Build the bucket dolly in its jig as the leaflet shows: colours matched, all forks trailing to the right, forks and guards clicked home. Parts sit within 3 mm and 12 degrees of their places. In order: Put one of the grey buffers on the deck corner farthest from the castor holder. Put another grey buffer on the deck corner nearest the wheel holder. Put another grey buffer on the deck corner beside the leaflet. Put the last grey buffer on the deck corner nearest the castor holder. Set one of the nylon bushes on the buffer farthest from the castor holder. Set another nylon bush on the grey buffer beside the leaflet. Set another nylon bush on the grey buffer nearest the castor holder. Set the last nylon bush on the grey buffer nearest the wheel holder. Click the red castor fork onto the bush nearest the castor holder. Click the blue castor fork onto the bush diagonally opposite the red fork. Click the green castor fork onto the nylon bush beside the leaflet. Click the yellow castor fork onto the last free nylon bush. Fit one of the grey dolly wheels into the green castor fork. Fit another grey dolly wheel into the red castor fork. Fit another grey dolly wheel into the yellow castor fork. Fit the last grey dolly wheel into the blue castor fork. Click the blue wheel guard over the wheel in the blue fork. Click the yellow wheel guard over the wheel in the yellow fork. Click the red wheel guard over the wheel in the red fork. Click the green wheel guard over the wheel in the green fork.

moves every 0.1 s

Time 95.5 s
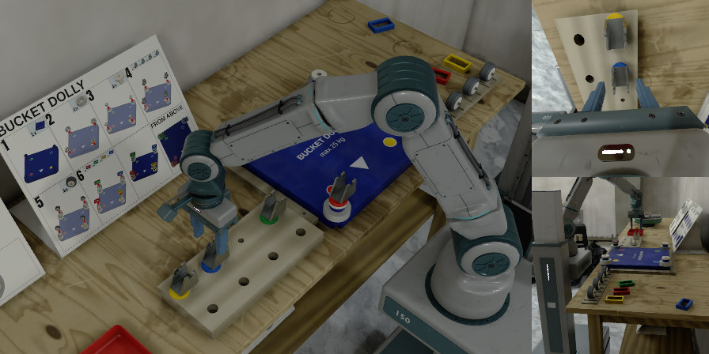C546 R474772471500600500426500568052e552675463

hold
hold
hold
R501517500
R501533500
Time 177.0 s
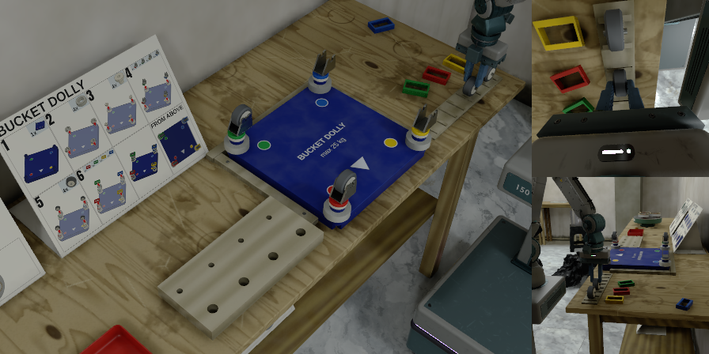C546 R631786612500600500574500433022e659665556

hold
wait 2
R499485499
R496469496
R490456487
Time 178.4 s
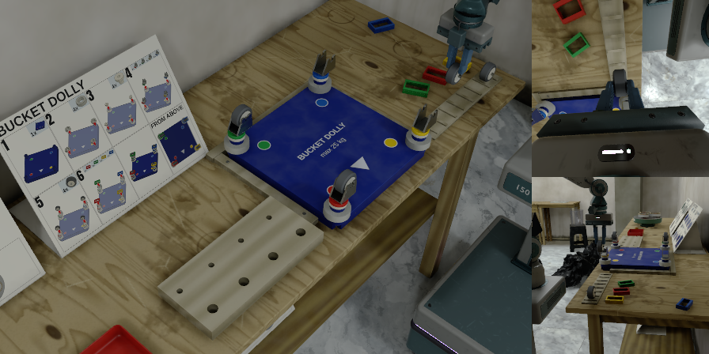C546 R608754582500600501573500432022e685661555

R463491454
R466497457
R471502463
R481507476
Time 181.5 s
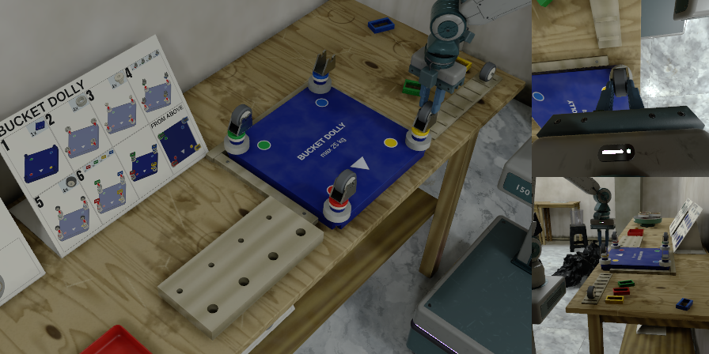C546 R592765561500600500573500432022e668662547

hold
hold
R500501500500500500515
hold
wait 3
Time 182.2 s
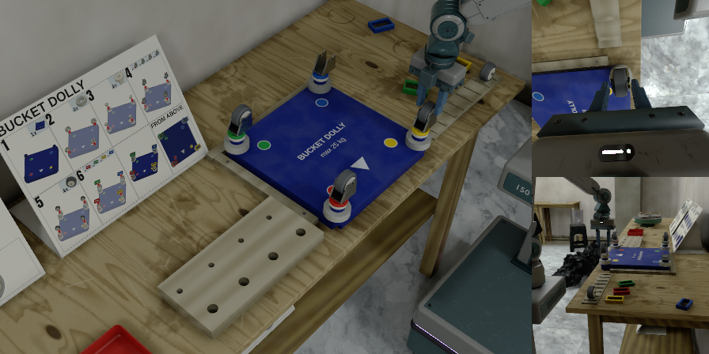C546 R592765561500600500573500432037e667662547

hold
R500494500
R501484501
R505478507
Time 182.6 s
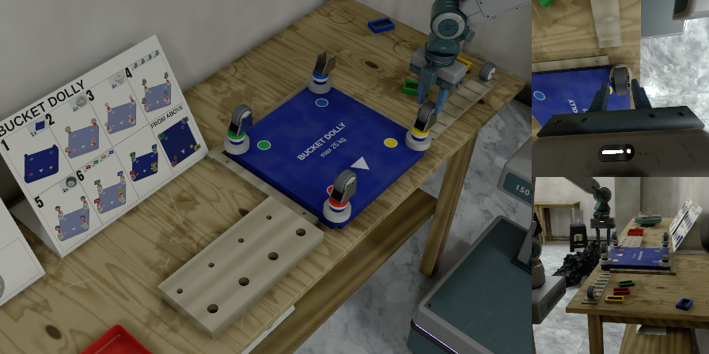C546 R592762561500600500573500432037e669662548

R515480518
R524486530500500500504
R532491539
R535495544
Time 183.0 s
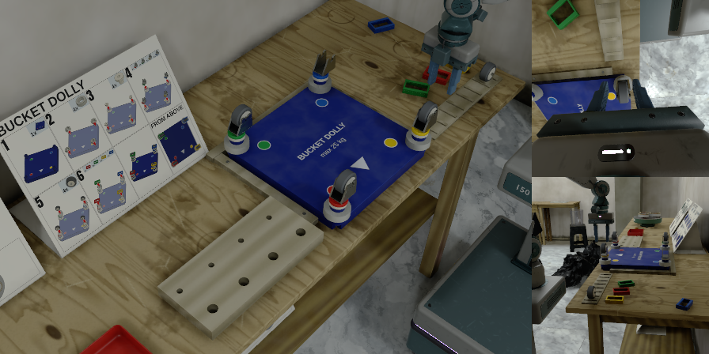C546 R601756572500600500573500432041e679661553

R536499545
R537502545
R537503545
R536505545
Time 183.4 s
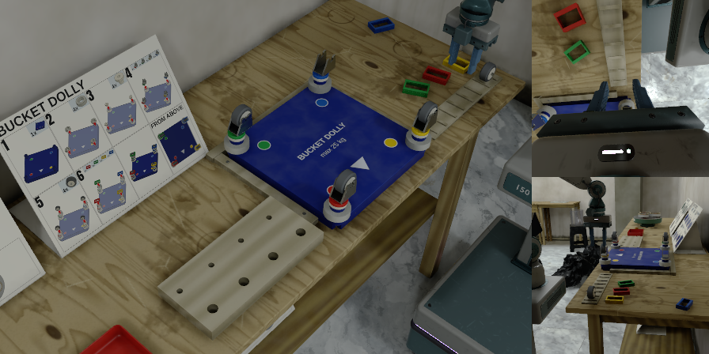C546 R616756590500600500573500432041e689662557

R535507545
R535510544
R535513544
R535517543
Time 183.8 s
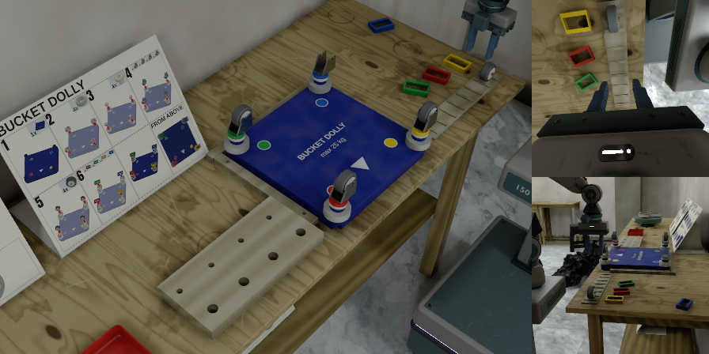C546 R630760608500600500573500432041e690662557

R533522542
R530527538
R524533532
R517534523
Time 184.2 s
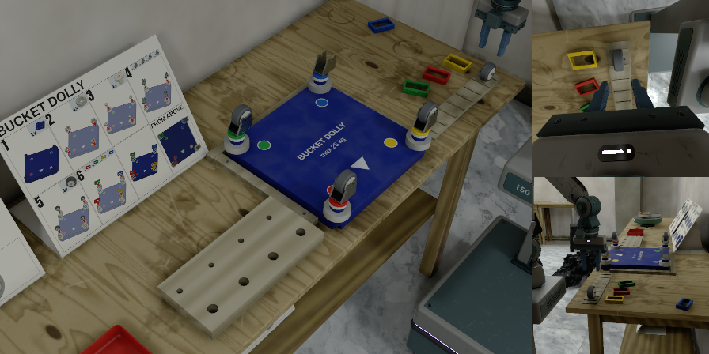C546 R642771623500600500573500432041e671662556

R510529513
R504518504
R501508500
hold
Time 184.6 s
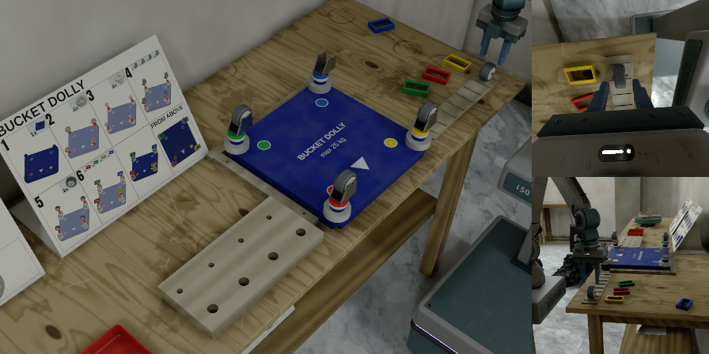C546 R645779626500600500573500432041e658665559

hold
hold
R500509499
R500518499
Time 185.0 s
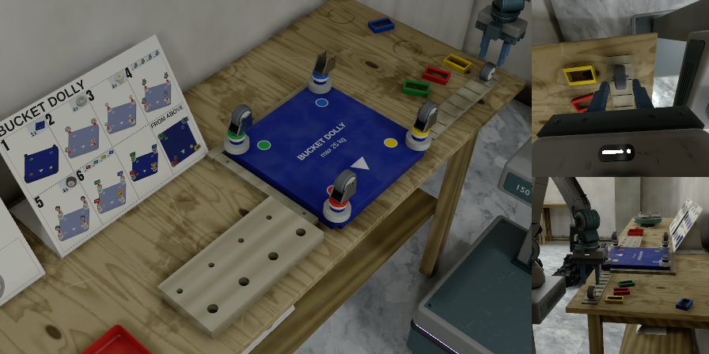C546 R645781626500600500573500432041e658665560

R500520500500500500500
R500514500
hold
R500502500
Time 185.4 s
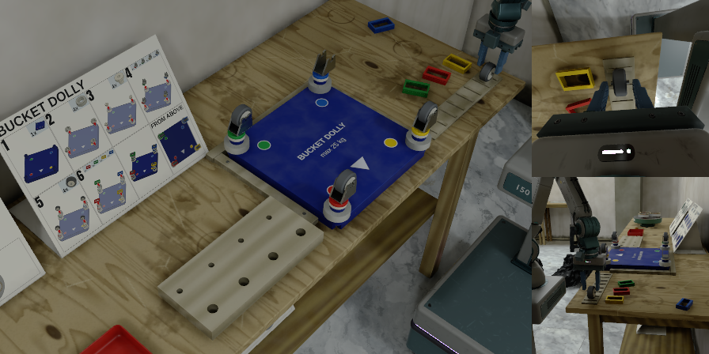C546 R645786626500600500574500432041e652667562

hold
R500500500500500500460
hold
hold
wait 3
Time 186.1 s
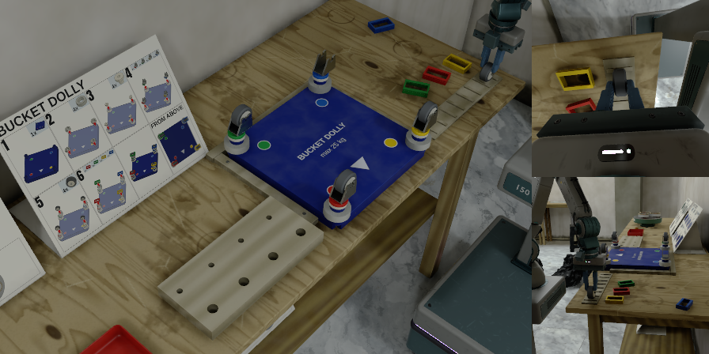C546 R645786626500600500574500432022e652667563

R499485500
R496470500
R486457498
R474455496
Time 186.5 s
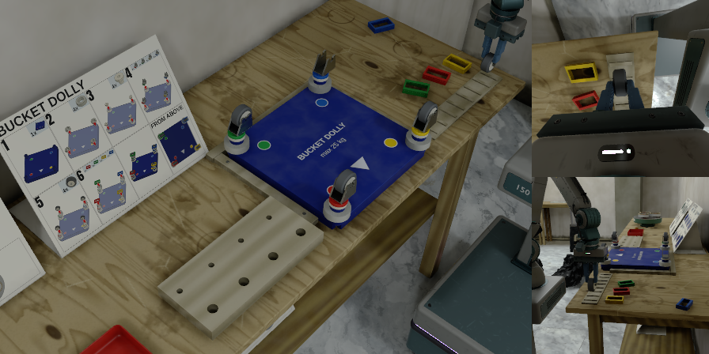C546 R644779626500600500573500432022e660664558

R462457495
R455464494
R449471493
R446476493
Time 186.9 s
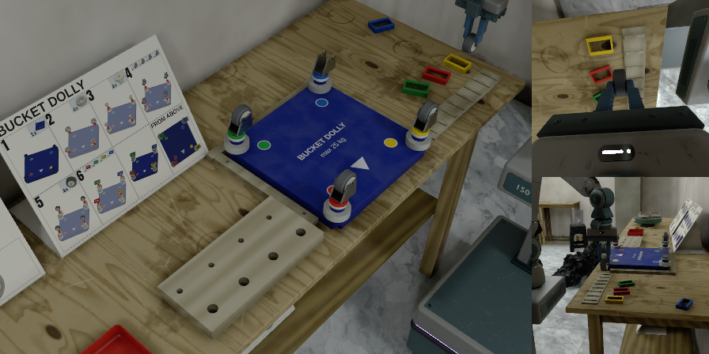C546 R626761624500600500573500432022e663663554

R444480492
R444483493
R443486493
R442489493
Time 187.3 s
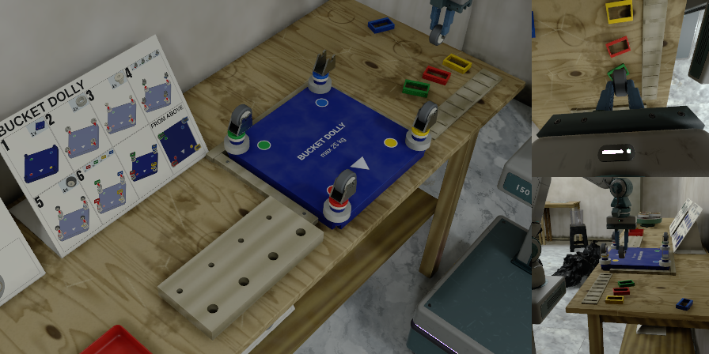C546 R603754621500600500573500432022e650667551

R441491492
R441492492
R442494493
R442495493
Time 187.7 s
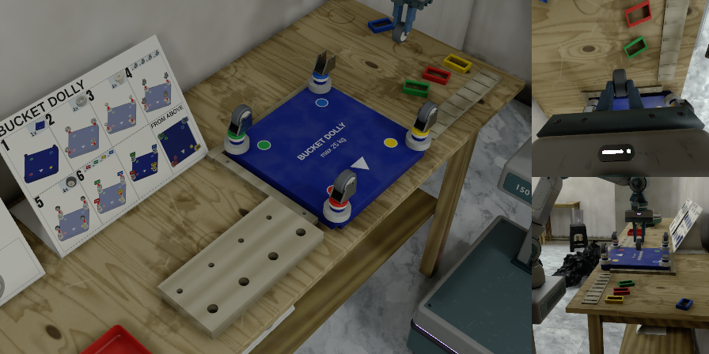C546 R580750618500600500573500432022e634675551

R441497493
R441498492500501501500
R441501492
R442503492
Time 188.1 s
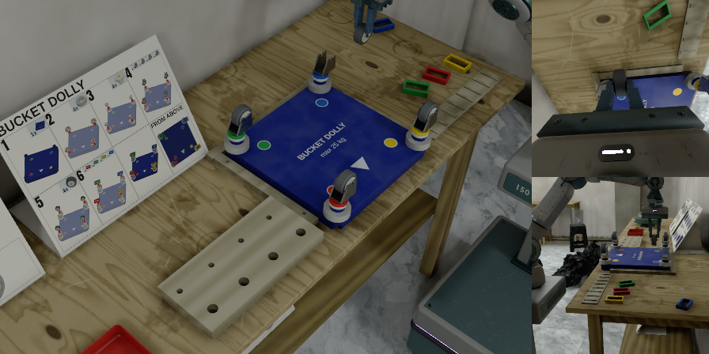C546 R556750614500600500573500431022e619686553

R447507493
R456509494
R473510496
R487509499
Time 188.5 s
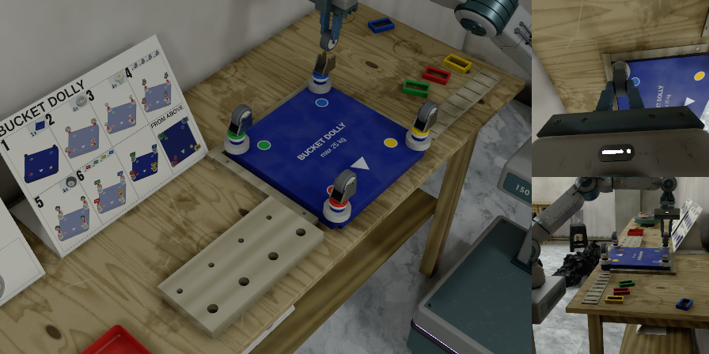C546 R539753612500600500573500431022e608697558

R497505500
R499502500
hold
hold
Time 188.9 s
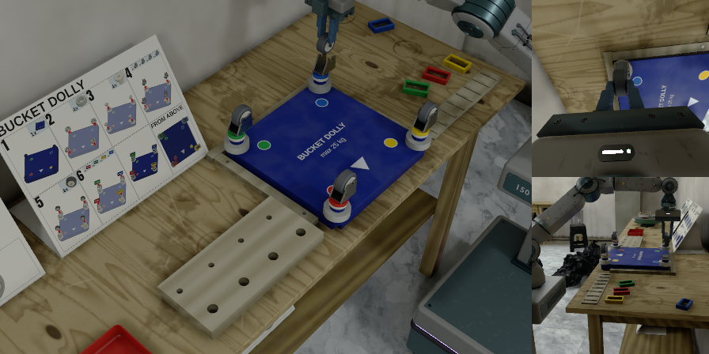C546 R538755612500600500573500431022e608698559

hold
R502500500
R503501498501499500500
R503502498
R501504499
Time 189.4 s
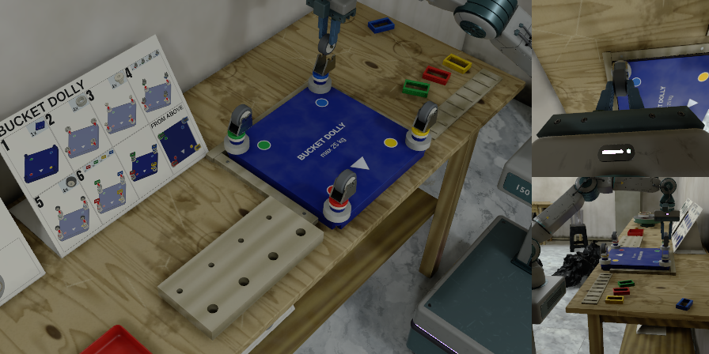C546 R538755611499600500573501432022e608697557

R501505500
R500506500
R500506499
R500506500
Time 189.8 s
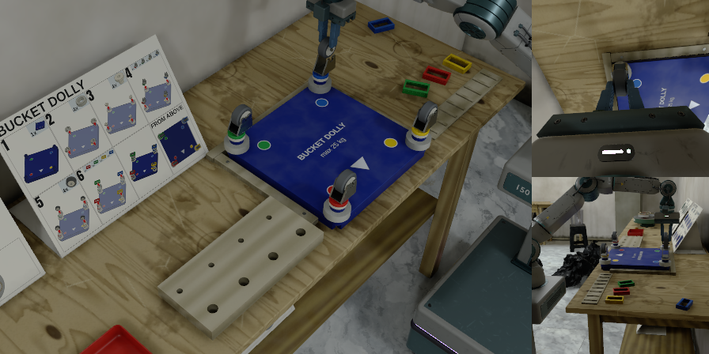C546 R538758611500600500573501432022e608698557

R500506500
R501506501
R500506500
R500506500
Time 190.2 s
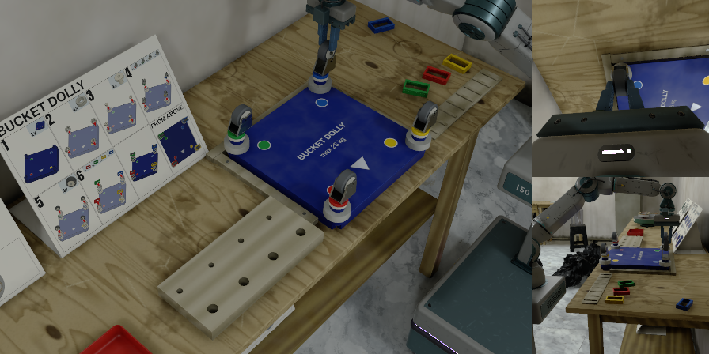C546 R538760612500600500573501432022e608698557

R500505500
R500506500
R500505500e497504497
R500506500e497504497
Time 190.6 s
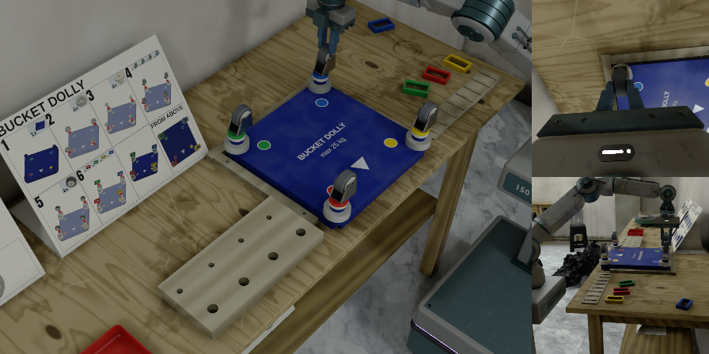C546 R538763612500600500573501432022e607699556

R501506500
R501506501
hold
R500501500
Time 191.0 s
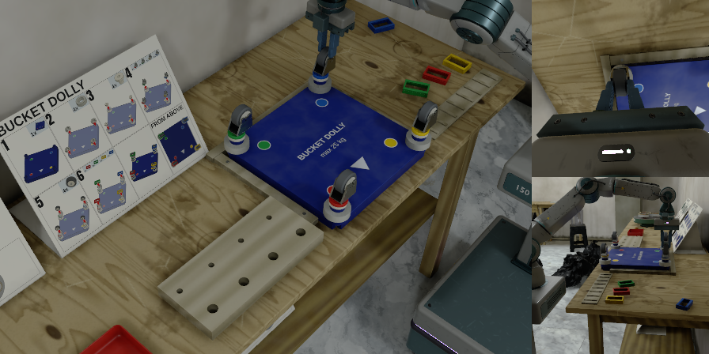C546 R539765612500600500573501432022e607700556

hold
hold
R500500500500500500515
hold
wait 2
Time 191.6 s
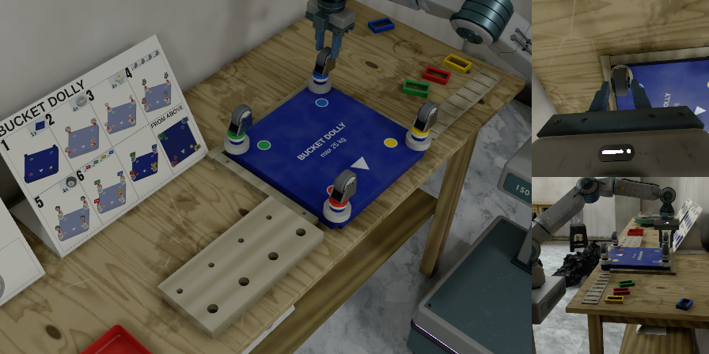C546 R538765612500600500573501432037e607700556

R500495500
R500485500
R504478507500501500500
R512480519500504500500
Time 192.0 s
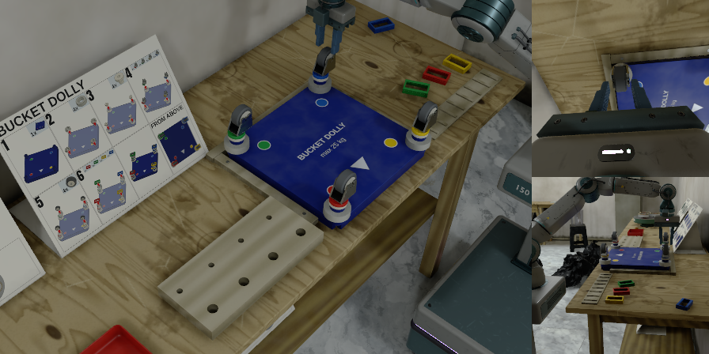C546 R539760612500600500573501432037e607699557

R520487532500507500525
R526493542499509500500
R529497547499508500500
R530501549500508500500
